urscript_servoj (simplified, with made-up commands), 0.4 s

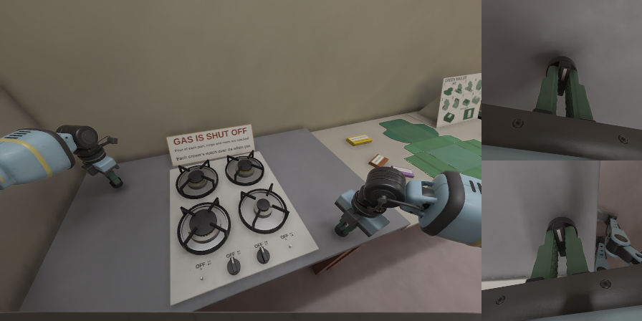R joints 90 67 -86 119 -105 80 -63, 398 -325 44, 0 0 -100, -90 -43 0, 11. L joints 101 51 -92 56 90 -77 -20, 581 494 52, 1 0 -100, -43 -90 0, 11. Torso joints 451. Base. Head 0 44. Camera 169 0 550, 73 0 -69, 0 -100 0
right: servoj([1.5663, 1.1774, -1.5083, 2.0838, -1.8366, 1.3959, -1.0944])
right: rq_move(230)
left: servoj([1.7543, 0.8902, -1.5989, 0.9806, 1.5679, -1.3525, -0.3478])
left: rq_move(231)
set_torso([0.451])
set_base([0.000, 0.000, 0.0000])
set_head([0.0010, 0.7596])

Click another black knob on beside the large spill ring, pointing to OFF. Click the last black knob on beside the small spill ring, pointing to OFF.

right: servoj([1.6024, 1.1137, -1.5103, 2.1587, -1.8299, 1.4514, -1.3731])
right: rq_move(255)
left: servoj([1.8155, 0.8723, -1.6277, 1.2968, 1.5350, -1.3980, 0.1416])
left: rq_move(254)
set_torso([0.452])
